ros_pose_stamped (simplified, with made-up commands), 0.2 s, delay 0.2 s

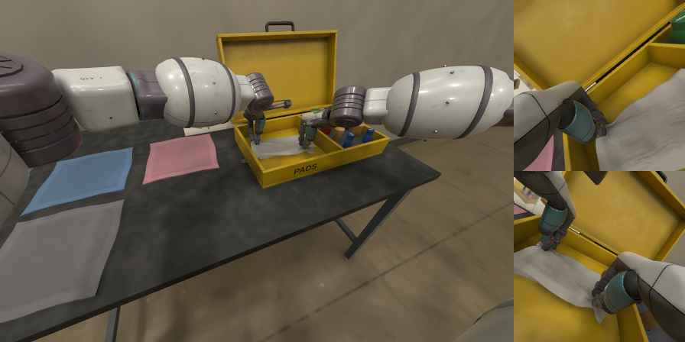R 736 -431 50, 16 -4 -99, 96 -21 16, 0, tips 23 47 154, 31 65 155, 5 60 153. L 846 -267 42, 0 -1 -100, -98 18 0, 0, tips 22 -47 154, 31 -66 156, 6 -66 151. Base. Head -22 42. Camera 255 -31 434, 69 -28 -67, -37 -93 0
right_pose: {position: {x: 0.7358, y: -0.4314, z: 0.0499}, orientation: {x: 0.775, y: 0.627, z: 0.050, w: 0.065}}
right_gripper: {position: 0.0000}
right_thumb: {thumb_x: 0.0226, thumb_y: 0.0468, thumb_z: 0.1540}
right_index: {index_x: 0.0314, index_y: 0.0651, index_z: 0.1553}
right_middle: {middle_x: 0.0048, middle_y: 0.0595, middle_z: 0.1528}
left_pose: {position: {x: 0.8463, y: -0.2667, z: 0.0416}, orientation: {x: 0.639, y: -0.769, z: 0.003, w: 0.002}}
left_gripper: {position: 0.0000}
left_thumb: {thumb_x: 0.0224, thumb_y: -0.0466, thumb_z: 0.1536}
left_index: {index_x: 0.0313, index_y: -0.0658, index_z: 0.1559}
left_middle: {middle_x: 0.0064, middle_y: -0.0657, middle_z: 0.1512}
base: {forward: 0.0000, left: 0.0000, turn_left: 0.000}
head: {pan: -0.384, tilt: 0.734}

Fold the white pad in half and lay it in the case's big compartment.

right_pose: {position: {x: 0.7382, y: -0.4313, z: 0.0568}, orientation: {x: 0.775, y: 0.627, z: 0.050, w: 0.065}}
right_thumb: {thumb_x: 0.0257, thumb_y: 0.0837, thumb_z: 0.1370}
right_index: {index_x: 0.0287, index_y: 0.0403, index_z: 0.1433}
right_middle: {middle_x: 0.0064, middle_y: 0.0525, middle_z: 0.1484}
left_pose: {position: {x: 0.8467, y: -0.2666, z: 0.0410}, orientation: {x: 0.638, y: -0.770, z: 0.003, w: 0.002}}
left_thumb: {thumb_x: 0.0259, thumb_y: -0.0829, thumb_z: 0.1374}
left_index: {index_x: 0.0280, index_y: -0.0377, index_z: 0.1426}
left_middle: {middle_x: 0.0068, middle_y: -0.0627, middle_z: 0.1497}
base: {forward: 0.0001, left: -0.0001, turn_left: 0.000}
head: {pan: -0.382, tilt: 0.734}
